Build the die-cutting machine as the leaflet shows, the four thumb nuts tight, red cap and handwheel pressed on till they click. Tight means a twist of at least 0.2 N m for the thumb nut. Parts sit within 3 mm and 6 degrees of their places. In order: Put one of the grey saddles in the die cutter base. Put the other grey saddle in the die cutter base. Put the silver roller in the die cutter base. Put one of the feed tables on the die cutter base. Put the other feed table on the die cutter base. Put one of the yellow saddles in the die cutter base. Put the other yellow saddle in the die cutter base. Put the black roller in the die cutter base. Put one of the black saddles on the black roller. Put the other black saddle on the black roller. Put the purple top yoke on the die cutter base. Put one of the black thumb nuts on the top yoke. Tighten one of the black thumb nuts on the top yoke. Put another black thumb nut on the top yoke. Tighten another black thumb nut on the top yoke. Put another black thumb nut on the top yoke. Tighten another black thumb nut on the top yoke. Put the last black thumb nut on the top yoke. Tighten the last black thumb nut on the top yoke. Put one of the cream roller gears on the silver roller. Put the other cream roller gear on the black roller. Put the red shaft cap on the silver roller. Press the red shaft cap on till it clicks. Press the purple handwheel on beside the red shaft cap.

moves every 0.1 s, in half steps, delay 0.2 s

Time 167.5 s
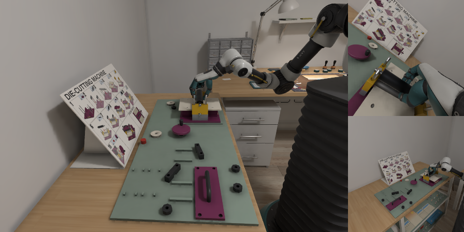C526 R525587482479598502403479510030t515521624i524566626m505567625r490543556l478541551e629579500

Rt500498500m501504500r500499504l500499503
Rt500501500i500501500r500498506l501499505
R503496497t500502500l501499504
R503490497r500500503l501499504
R501480498t500501500r500500502l500500502
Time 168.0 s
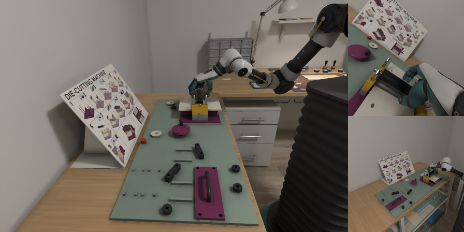C526 R525587482479598502403479510042t515518624i524574626m506574625r490541562l478540556e629579500

R501470498r500500502
R501462498l500500501
R501458498
R500456497
R500458497
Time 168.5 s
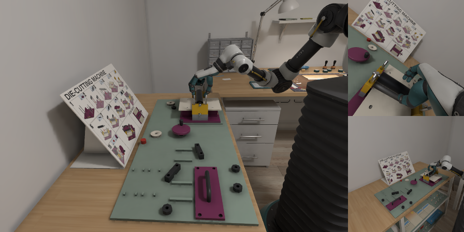C526 R525581482479598502403479510041t515519624i524574626m506574625r490541566l479539559e625577502

R501464498
R503474497
R503484497
R501490498
hold
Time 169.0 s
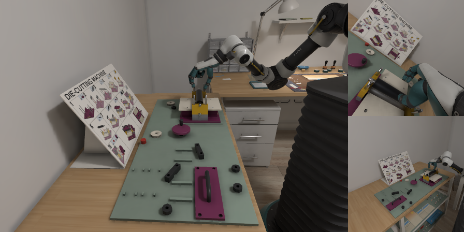C526 R525573482479598502403479510040t515519624i524574626m506574625r490541566l479539560e622574503

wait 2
Ri500502500
Rt500493501i499509501m499490495
Rt500482501i496520501m498478480
Rt500474499i494525499m499472461
Rt500477498i494521497m501482458
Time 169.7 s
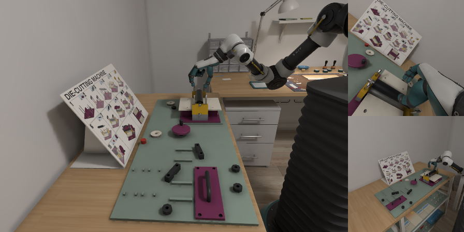C526 R525572482479598502403479510044t515515625i523581627m506567622r490541566l479539560e622574504

Ri495511497m501494474
Rm501499490
Rm500499496
hold
B503502500
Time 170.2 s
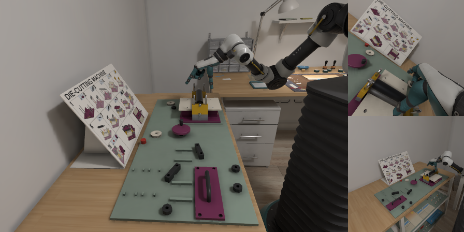C526 R525572482479598502403479510071t515489623i515606624m506544576r490541566l479539560e622574504

B512507501
B523513502
B531518502
B530518502
B523513502
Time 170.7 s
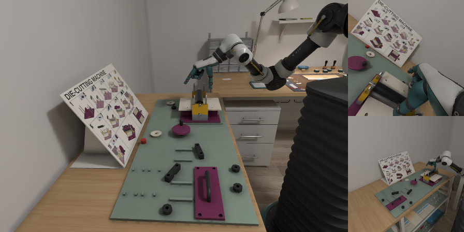C526 R521572477478598502403478509071t515488623i515606624m506543574r490541566l479539560e614575496

B510506501
hold
hold
hold
hold
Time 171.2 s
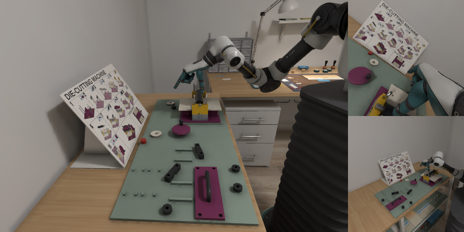C526 R513572470479598502403479509071t515488623i515606624m506543574r490541566l479539560e610573494

hold
hold
hold
hold
hold
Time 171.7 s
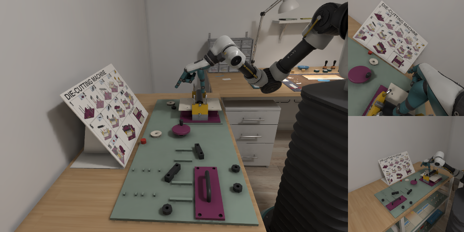C526 R513572469479598502403479509071t515488623i515606624m506543574r490541566l479539560e609574492

hold
R499490492500498500500t500509502i500495502
R497486482500494500500
R493482461500488497500
R489484440499480494500t500504501i500495502
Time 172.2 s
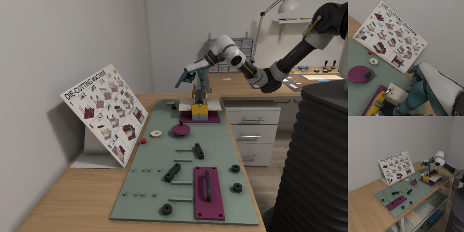C526 R513571469479598502403479508065t515493624i515603625m506543574r490541566l479539560e608575490

R483490419498474493500t501516502i501482503m501500498r500500498l500500498
R478502406499468492500t500504500i500495501m501500500r500499500l501500500
R476514399499466492500t501517500i501485501m500500498r500500498l500500498
R479522398499466492500t501530497i501474498m500500497r500500497l501500497
R481526400496466492500t500490499i499513497m500500501r500500501l500500501
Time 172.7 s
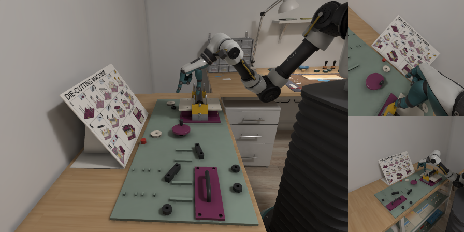C526 R509571450485599497402485486044t515505626i516587628m507543573r490540565l479539559e597579464

R479530401496466492500t500483499i499520497
R479532401498466493500t500500499i499504498r500500502l500500502
R478532400498466493500t500503498i500501497r500500501
R478532400498466493500t500490499i500511497
R479532398496466492500t500483499i500518498
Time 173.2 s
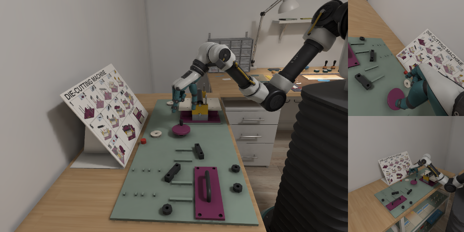C526 R503579423495600492410492456034t515512625i515580628m507543574r490540565l479539559e592576442

R481532400496466492500
R479532398498466493500
R479532398498466493500
R479530401498466493500
R480528407498468493500
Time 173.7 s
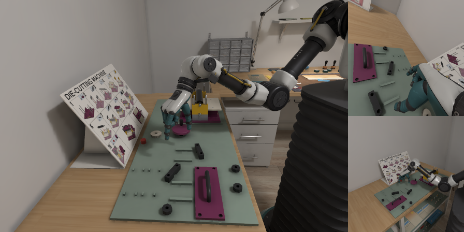C526 R497589396506599490428497430057t515497624i515596625m507543574r490540566l479539559e583566427

R481524421498474496500
R488518442498482496500
R495510465498488499500
R498502486
R501498496
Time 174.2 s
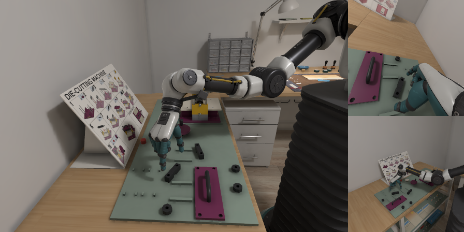C526 R493596376515598491447501415057t515497624i515596625m507543574r490540566l479539559e573549420

hold
hold
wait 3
R504504498
R504512498501500498500
R504524498
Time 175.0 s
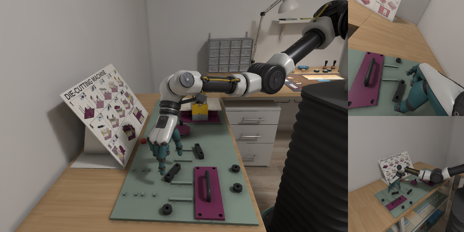C526 R493597375514599491448500415057t515497624i515596625m507543574r490540566l479539559e573549420

R501530498
R503534500
R503526500
R504516501
R503506500
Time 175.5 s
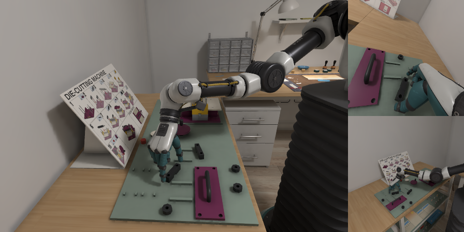C526 R493605374515598491448501414057t515497624i515596625m507543574r490540566l479539559e572547420

hold
hold
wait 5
Rt500507500i500495500
hold
Rt500507500i500495500
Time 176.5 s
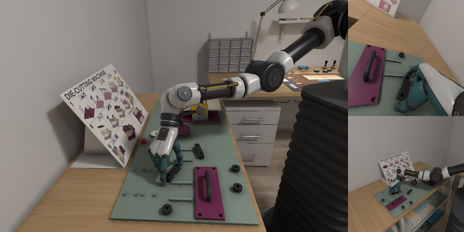C526 R493607375515598491448500415057t515497624i515596625m507543574r490540566l479539559e572547420

Rt500506500i500495500
Rt499506500i500495500
Rt500506500i500495500
Rt500507500i500494500
Rt501518500i501483500m500500498r500500498l500500498
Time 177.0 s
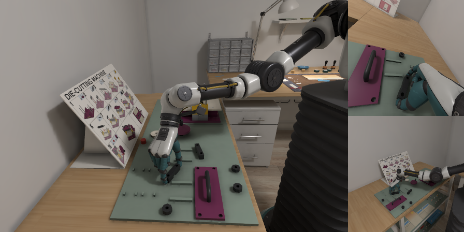C526 R493607374515598491448500415044t515507624i515589625m507543574r490540566l479539559e572547420

Rt502528497i502472498m500500497r500500497l501500497
Rt502530496i502470497m500500497r500500497
R504490498t502530495i503470496m500500497r500500497l501501497
R504480501m500500497r500500497
R507466511500504500500m500500497r500500497l500500498
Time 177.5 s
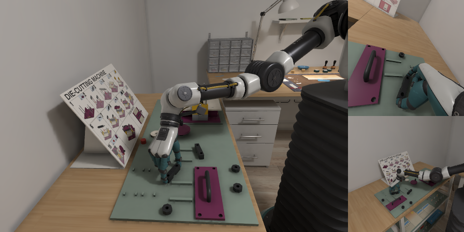C526 R493606374515598491448500415041t515509624i515587626m507543570r490540562l479539556e572547420

R513454526500510500500m500500497r500500497l500500498
R519450543500516500500
R527452563500520500500m500500497r500501498l500501498
R530456578501526498500
R532456588500530497500
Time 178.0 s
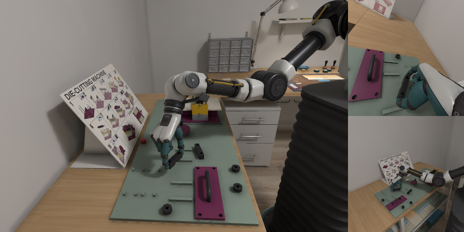C526 R496596383514599489439500421041t515509624i516587626m507543566r491540558l479540553e579560423

R534456594500532497500m500501498r499501498l500501499
R538458597501534498500
R538458597501534498500
R536456596500534500500t503529495m500501499r500502499
R536454598501534498500
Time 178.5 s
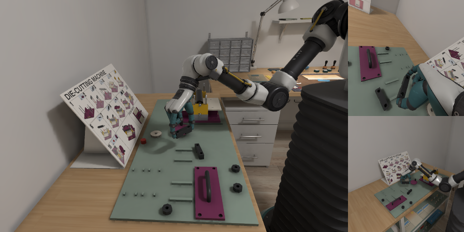C526 R505585408510598486419500442042t515509624i516587626m507544563r490541556l478541551e589573437

R536456598500534497500
R536456598500534497500
R535456597501532498500
R536458598501534498500
R538464600500534500500
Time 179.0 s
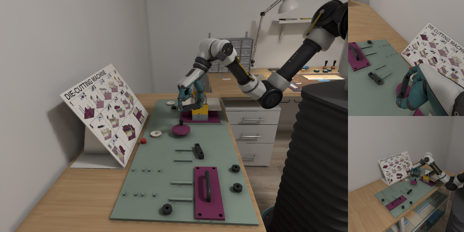C526 R513574434506598483405500470042t516509624i516587626m507545562r490543556l478541551e594577460

R536472596500534500500
R532484585500530500500
R530492575500526500500
R527500563501522498500
R520506549500518497500
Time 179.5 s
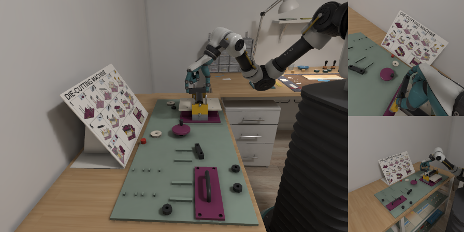C526 R522569459500598482400500498042t516509624i516587626m507545562r490543556l478541551e605566499

R512510530498512499500
R506510512
R501508498
R498502496
hold
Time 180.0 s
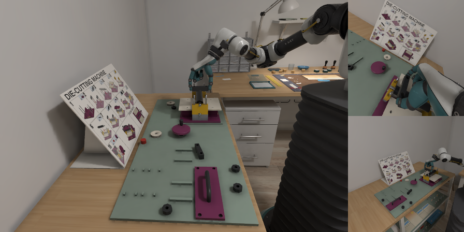C526 R525572466500598482400501507042t516509624i516587626m507545562r490543556l478541551e613551517

hold
hold
hold
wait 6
R498498496
hold
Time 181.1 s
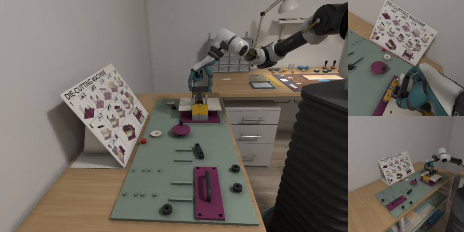C526 R524572467500598482400501507042t516509624i516587626m507545562r490543556l478541551e613552517

hold
R501498496
hold
hold
R499498489502502501500t503530496i501470496
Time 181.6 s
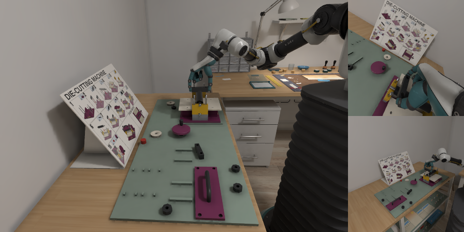C526 R524572466500598482400501507042t516509624i516587626m507545562r490543556l478541551e612553516

R499498482
R498500473
R500500472
R500502477
hold
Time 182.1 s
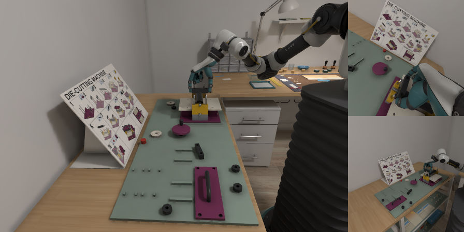C526 R524572462499598482400500508042t517509625i514587626m507545562r490543556l478541551e610565504

R503502497
R501502498
R501506498t501530495
R500506497
R501506496
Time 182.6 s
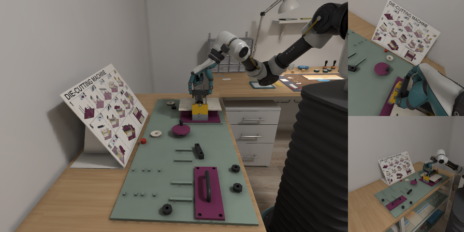C526 R524574461499598482400500508042t517509625i514587626m507545562r490543556l478541551e610568500

R501504496t500530495
hold
R501498498
hold
hold
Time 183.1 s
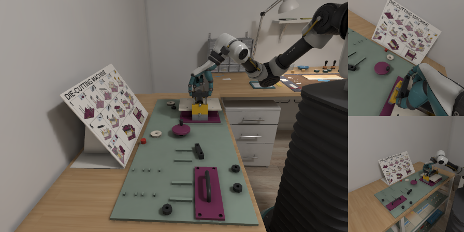C526 R524575461499598483400501508042t516509625i514587626m507545562r490543556l478541551e611569500

R500504497
R500514497
R503528497
R501534498
R501536498t500530495
